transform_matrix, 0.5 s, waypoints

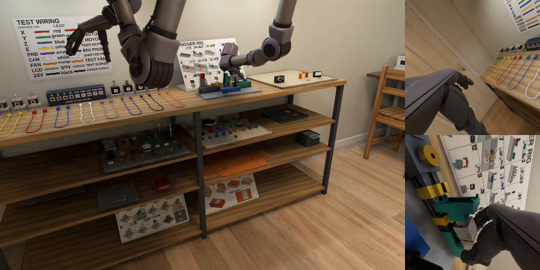R 500 -500 925, -23 -62 -75, 94 -35 0, 49, tips 15 14 125, 23 78 126, 5 79 126, -11 40 66, -27 38 59. L 472 334 1141, 12 23 -97, -62 -74 -25, 96, tips 15 12 123, 26 -105 124, 5 -106 125, -16 -106 122, -40 -102 103. Base. Camera -479 715 1236, 67 -62 -39, -69 -72 -5
right matrix: 0.267 0.936 -0.231 0.500 0.703 -0.353 -0.618 -0.500 -0.659 0.002 -0.752 0.925; gripper: 0.049; thumb: 0.015 0.014 0.125; index: 0.023 0.078 0.126; middle: 0.005 0.079 0.126; ring: -0.011 0.040 0.066; little: -0.027 0.038 0.059
left matrix: 0.774 -0.622 0.118 0.472 -0.631 -0.742 0.227 0.334 -0.054 -0.250 -0.967 1.141; gripper: 0.096; thumb: 0.015 0.012 0.123; index: 0.026 -0.105 0.124; middle: 0.005 -0.106 0.125; ring: -0.016 -0.106 0.122; little: -0.040 -0.102 0.103
base: 0.000 0.000 0.000

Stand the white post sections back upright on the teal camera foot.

right matrix: 0.261 0.939 -0.224 0.500 0.705 -0.344 -0.620 -0.500 -0.659 0.004 -0.752 0.924; gripper: 0.046; thumb: 0.015 0.017 0.124; index: 0.023 0.077 0.126; middle: 0.005 0.077 0.125; ring: -0.011 0.040 0.067; little: -0.027 0.038 0.060
